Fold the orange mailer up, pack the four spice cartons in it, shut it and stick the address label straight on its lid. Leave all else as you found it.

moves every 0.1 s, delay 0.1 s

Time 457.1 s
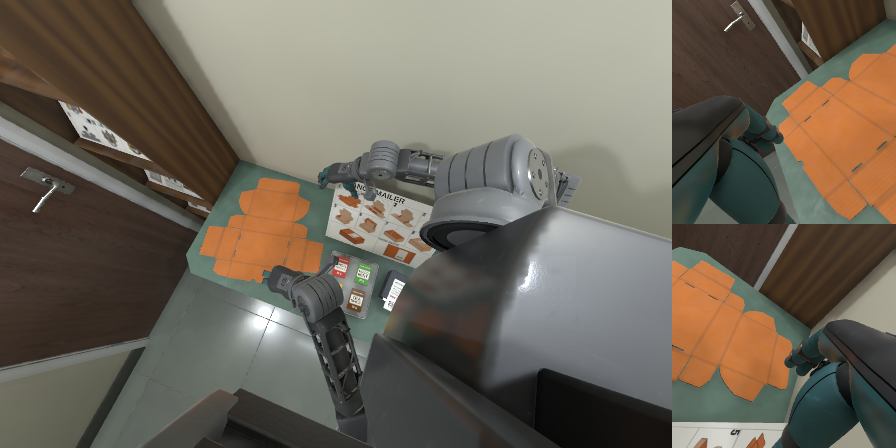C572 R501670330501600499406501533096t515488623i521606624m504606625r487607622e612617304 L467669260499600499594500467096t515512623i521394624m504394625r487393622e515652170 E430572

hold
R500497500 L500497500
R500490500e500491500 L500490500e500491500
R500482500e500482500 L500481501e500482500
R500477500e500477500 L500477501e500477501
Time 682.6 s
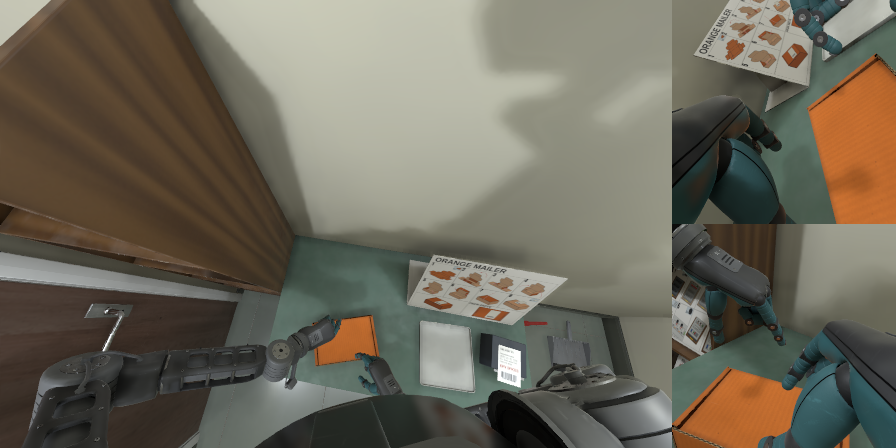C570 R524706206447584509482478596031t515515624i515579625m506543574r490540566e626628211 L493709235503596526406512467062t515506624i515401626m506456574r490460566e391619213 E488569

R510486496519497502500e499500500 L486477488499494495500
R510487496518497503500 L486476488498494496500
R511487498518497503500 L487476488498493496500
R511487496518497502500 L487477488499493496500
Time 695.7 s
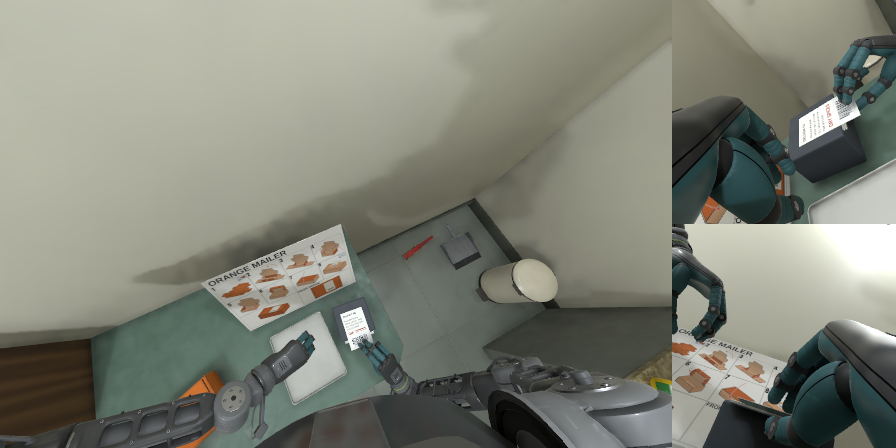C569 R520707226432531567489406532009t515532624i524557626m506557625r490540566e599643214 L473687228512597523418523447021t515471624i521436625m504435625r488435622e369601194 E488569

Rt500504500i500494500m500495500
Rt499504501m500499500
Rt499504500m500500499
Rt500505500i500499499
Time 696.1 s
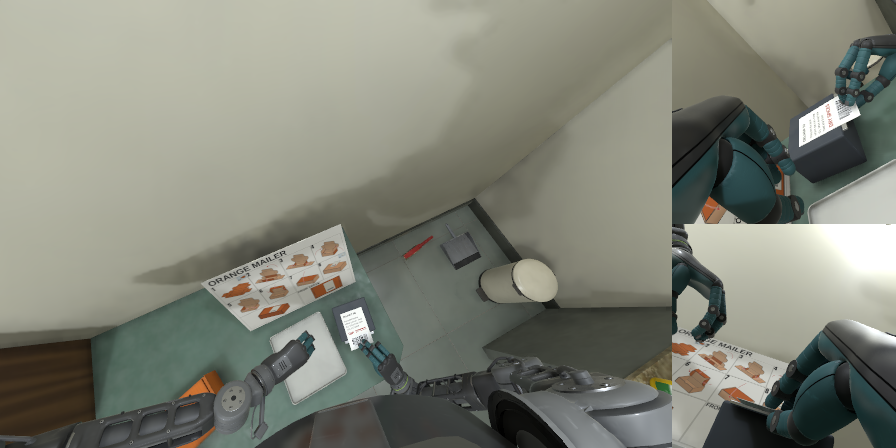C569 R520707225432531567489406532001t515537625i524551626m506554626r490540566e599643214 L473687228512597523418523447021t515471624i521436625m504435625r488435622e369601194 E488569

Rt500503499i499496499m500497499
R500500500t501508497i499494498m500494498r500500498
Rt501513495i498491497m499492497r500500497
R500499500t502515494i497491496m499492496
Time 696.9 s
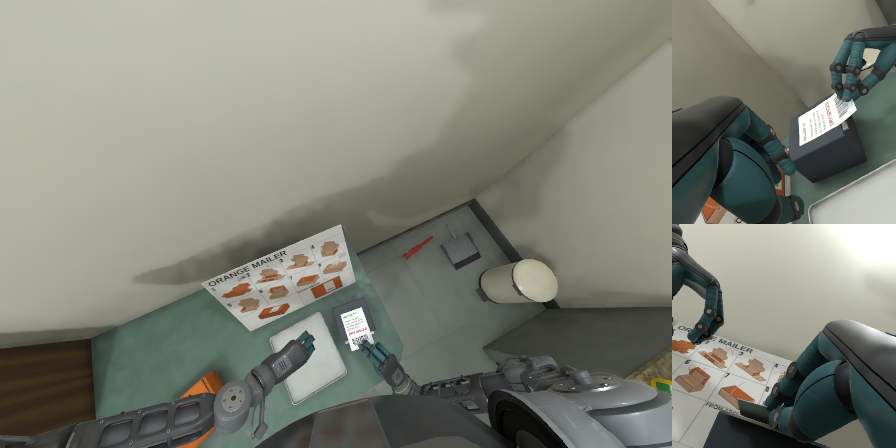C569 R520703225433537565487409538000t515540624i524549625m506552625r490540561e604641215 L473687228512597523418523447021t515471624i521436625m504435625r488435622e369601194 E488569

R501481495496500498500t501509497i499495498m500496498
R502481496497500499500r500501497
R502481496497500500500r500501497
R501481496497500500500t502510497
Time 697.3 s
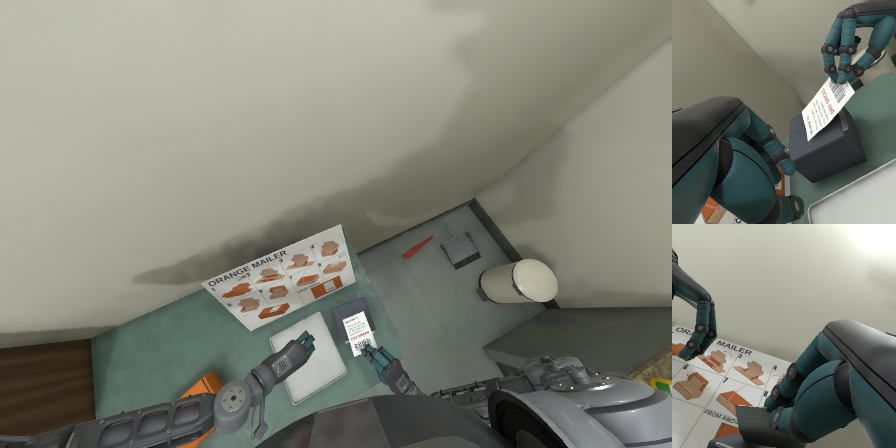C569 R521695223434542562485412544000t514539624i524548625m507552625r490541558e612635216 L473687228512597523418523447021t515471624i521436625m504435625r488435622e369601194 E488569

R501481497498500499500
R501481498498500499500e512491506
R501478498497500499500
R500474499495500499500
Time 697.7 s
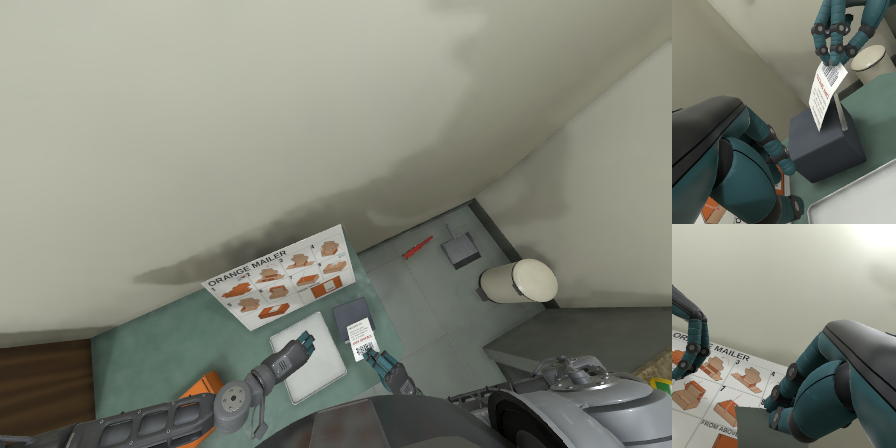C569 R522686222435546561484414548000t514539624i524548625m507552625r490542556e618631217 L473687228512597523418523447021t515471624i521436625m504435625r488435622e369601194 E488569

R501473499494499499500
R501475500495500499500
R500484500497500499500
hold
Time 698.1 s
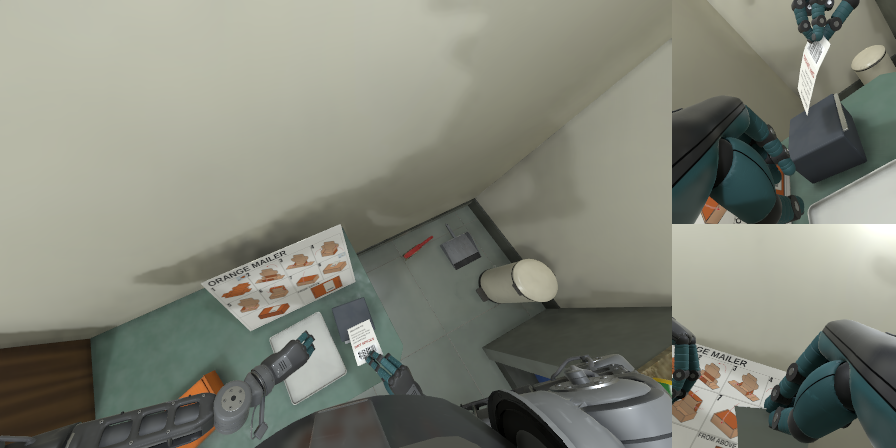C569 R522676221436552557482418554000t514539624i524548625m507552625r490542556e624625218 L473687228513597523418523447021t515471624i521436625m504435625r488435622e369601194 E488569

hold
hold
B500503502
B498509509
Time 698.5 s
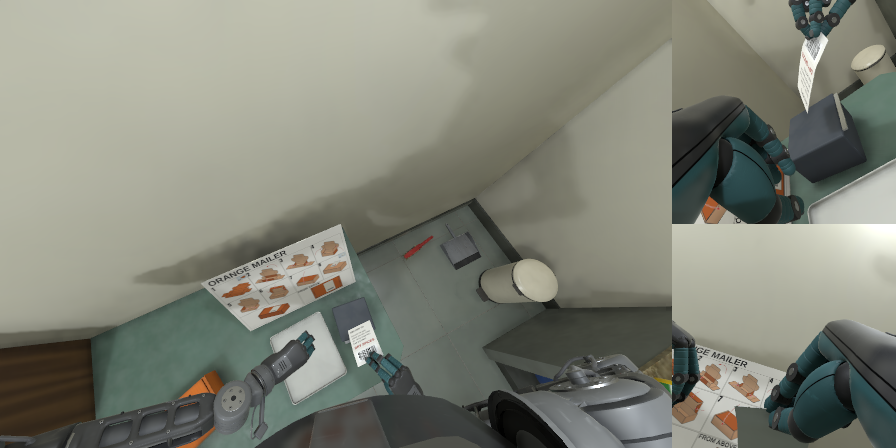C569 R522675221436552556481418555000t514539624i524548625m507552625r490542556e625624218 L473687228512597523418523447021t515471624i521436625m504435625r488435622e369601194 E488569

B495518518
B494528527
B493538536
Ri499498499m499495497r500501499 B491547544
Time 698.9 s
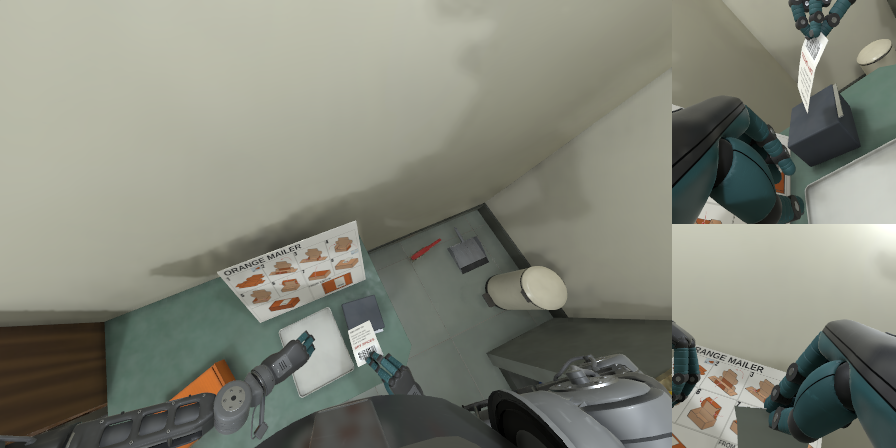C569 R524672216435552555480418554000t514539624i524548625m507552625r490542556e629620214 L475683221512597523419523446021t515471624i521436625m504435625r488435622e373598189 E488569

B491554551
B493560556
B496564560
B498568562
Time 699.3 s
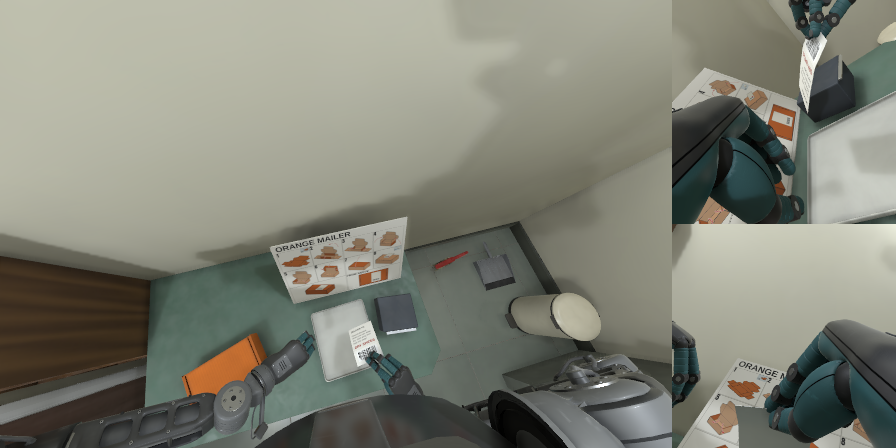C568 R520672220435552555480418554000t514539624i524548625m506552625r490543555e627620217 L471683225512597523420523445021t515471624i521436625m504435625r488435622e371597193 E488569

B500569563
B504568563
B507565561
B509561557
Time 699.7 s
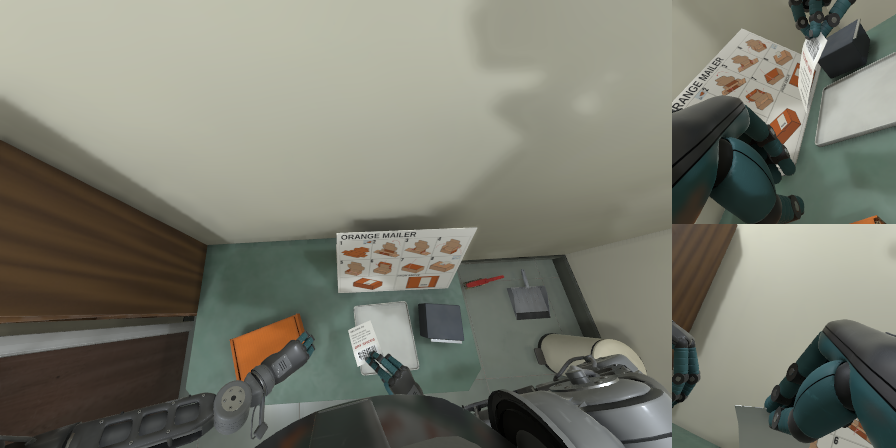C568 R518672219434552554480418554000t514539624i524548625m506552625r490543555e625621217 L469683224512597523420523444021t515471624i521436625m504435625r488435622e369598191 E488569

B511555552
B512548546
B511539539
Rt503511496 B510530531
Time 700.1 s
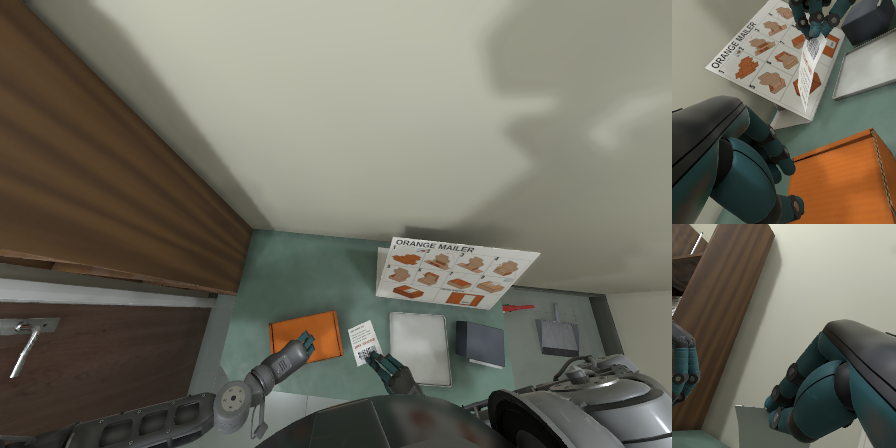C569 R520673220435552556481418554000t514539624i524548625m506552625r490543555e626622216 L471685226512597523419523446021t515471624i521436625m504435625r488435622e369599193 E488569

B508521522
B504512512
hold
hold
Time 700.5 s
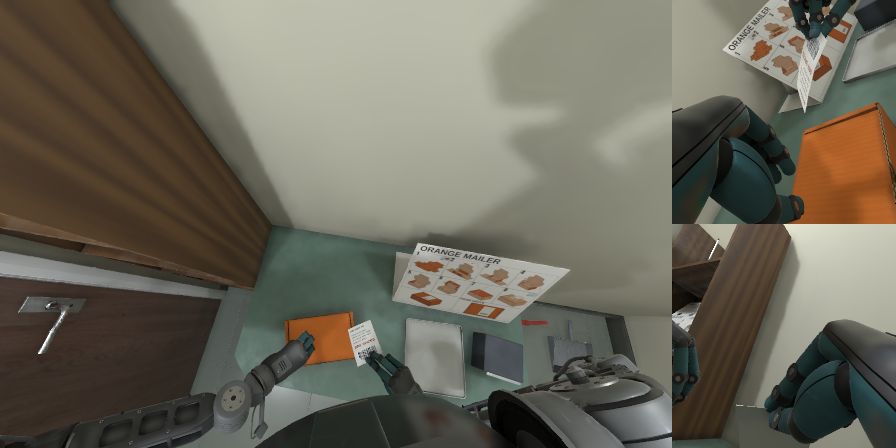C569 R521674218436552556482418554000t515539624i524548625m506552625r490543555e625623214 L472686224512597523418523447021t515471624i521436625m504435625r488435622e369600191 E488569

hold
hold
hold
hold
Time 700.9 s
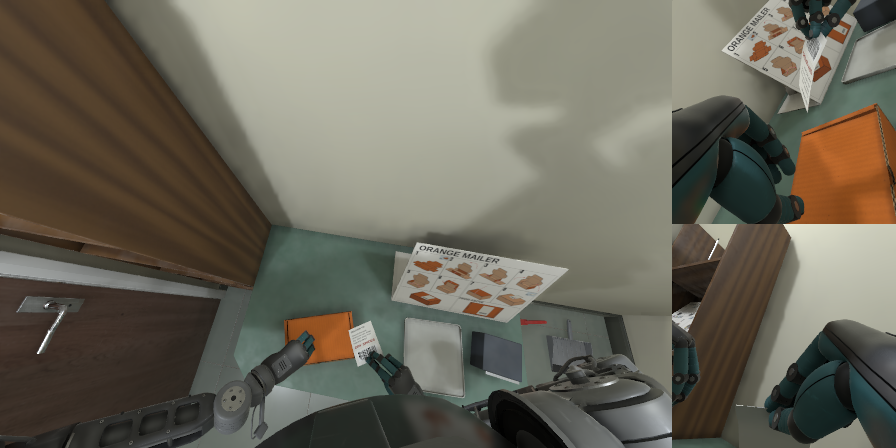C569 R521674218436552556482418555000t515539624i524548625m506552625r490543555e625623215 L473686224512597523418523447021t515471624i521436625m504435625r488435622e368600191 E488569

hold
R483502501500503500500 L489503503
R466505503500506500500 L479507507
R456506503500508500500 L472508509
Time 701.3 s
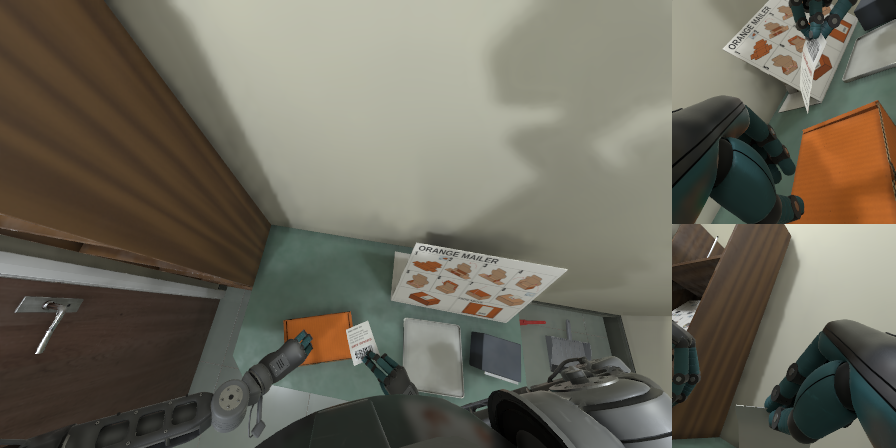C569 R517675218438552558483418555000t515539624i524548625m506552625r490543555e623625213 L470687225512597523418523447021t515471624i521436625m504435625r488435622e368599191 E488569

R459506504500508500500 L474508509
R461505504500508500500e464523485 L475508509
R459505504500507499500t503513496i499497499m499494497e462522486 L475508508
R458505504500507500500e460519485 L474509509
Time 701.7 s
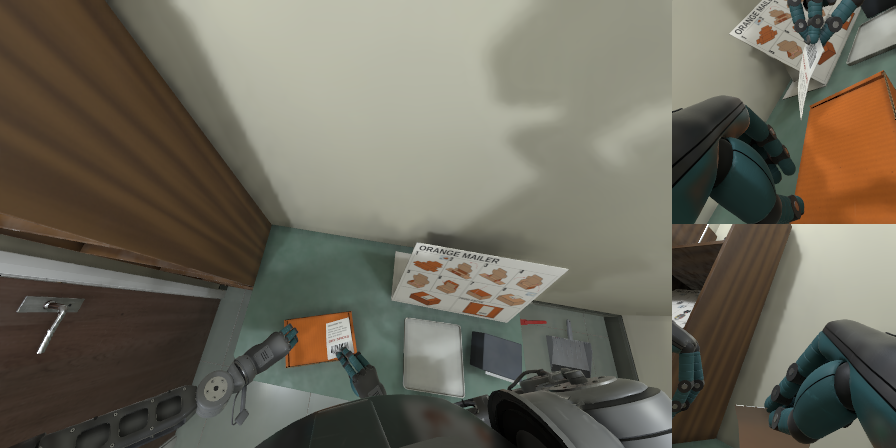C569 R499677220445551566490418556000t515539624i524548625m506552625r490543555e608636206 L459690229513597523418523447021t515471624i521436625m504435625r488435622e366593187 E488569

R462506503499507500500e461515485 L477508508
R477503501t503514495i498495498 L486505505
R492501501
Ri498494498m500493497 L501500501
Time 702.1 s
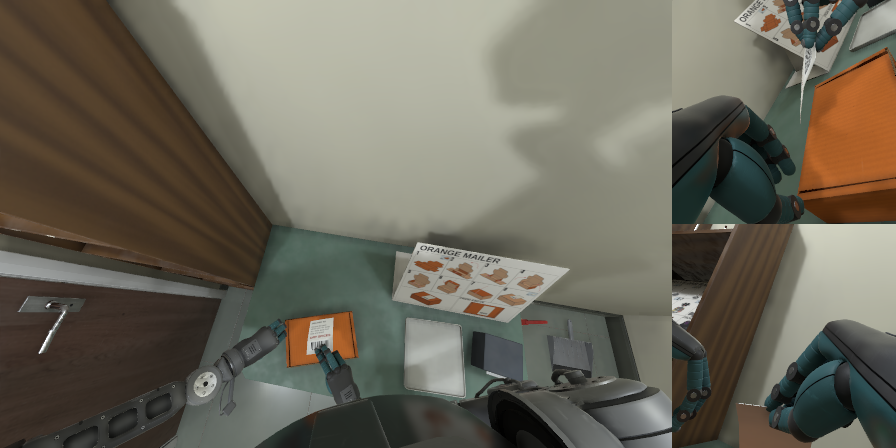C569 R487679222450552569494418557000t515540624i524549625m506552625r490543555e593642201 L451693232512597523418523447021t515471624i521436625m504435625r488435622e365589185 E488569

R501500500500500500500
hold
R500501500
R500506499500501504500
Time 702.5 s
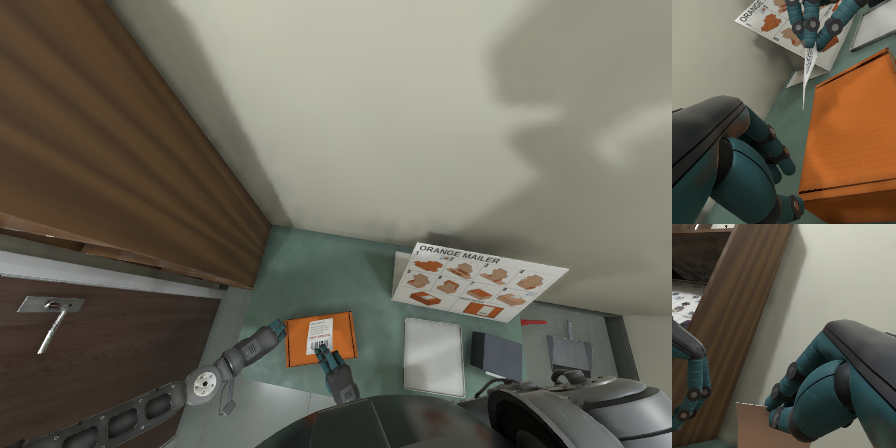C569 R487679222450552569494418557000t515540624i524549625m506552625r490543555e593642200 L451693232513597523418523447021t515471624i521436625m504435625r488435622e365589185 E488569

R499512499499503508500
R498515498499504510500
R499514499499503510500
R499511499499502506500
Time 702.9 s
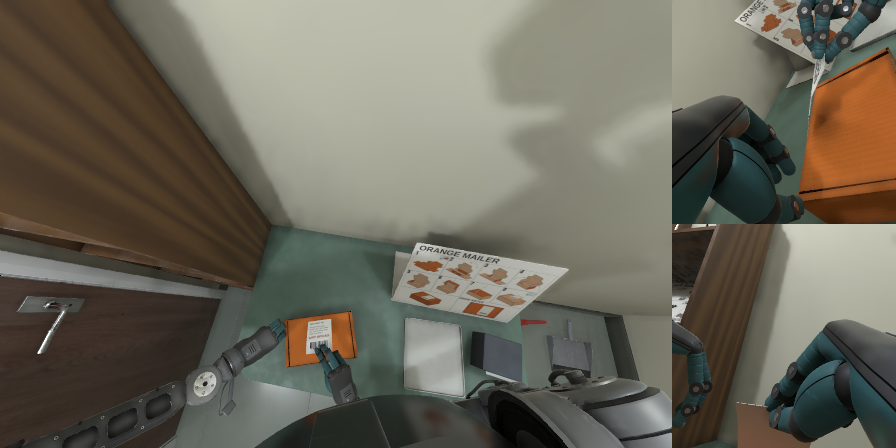C569 R486684221447547571506419558000t515540624i524549625m506552625r490543555e589644199 L451693232512597523418523447021t515471624i521436625m504435625r488435622e365589185 E488569

R500508500
R500507500
R500507499 L501500500
R500508497 L507501502499499499500
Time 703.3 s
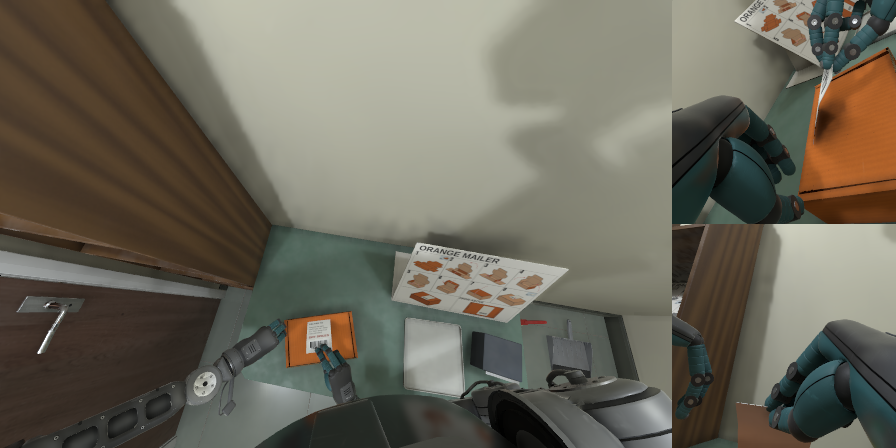C569 R486688221447545571509419558000t515540624i524549625m506552625r490543555e585644199 L451693232513597523418523447021t515471624i521436625m504435625r488435622e365589185 E488569

R501509494 L513503504498498498500
R501510493 L516504506497497498500
R501510493501500500500 L516503506497497498500
R501510494502500500500 L516503506497497498500
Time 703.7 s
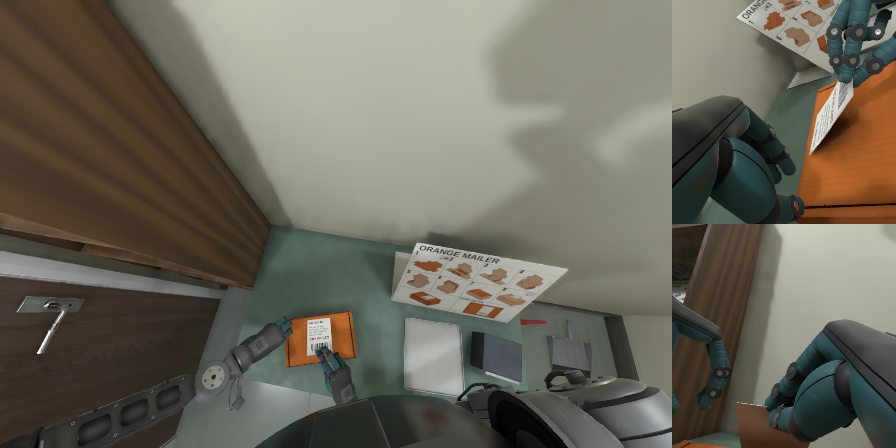C569 R486692219447545571509419558000t515540624i524549625m506552625r490543555e583645198 L457694234514597520421523444021t515471624i521436625m504435625r488435622e366593188 E488569

R501511494502500500500 L516503506498497498500
R501512494502500500500 L516503506498497498500
R500512494 L516503505497497498500
R500511495501500501500 L516503506497498498500
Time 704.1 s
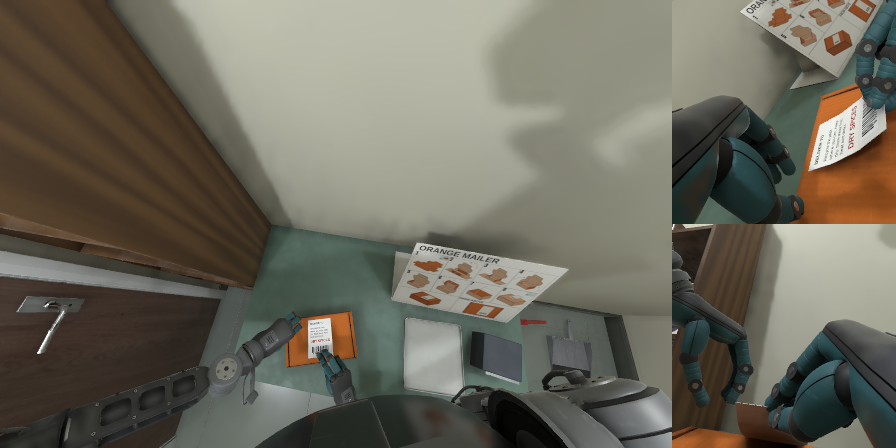C569 R487696216447543573510417555000t515540624i524549625m506552625r490543555e579645196 L464695236516597517424524440021t515471624i521436625m504435625r488435622e368599193 E488569

R501511495502500500500 L516503506498498498500
R500512496502500500500 L516503506498497498500
R500512497502500500500 L515503505497497498500
R500507499 L509501504
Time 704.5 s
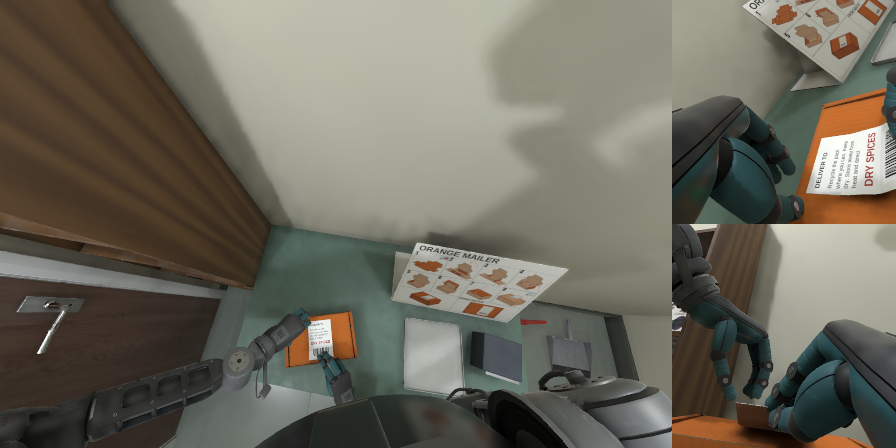C569 R487701214446540574510416553000t515540624i524549625m506552625r490543555e573646195 L471697238519597514427524436021t515471624i521436625m504435625r488435622e371604198 E488569

R500502500 L503500501
hold
hold
L509502497501499499500
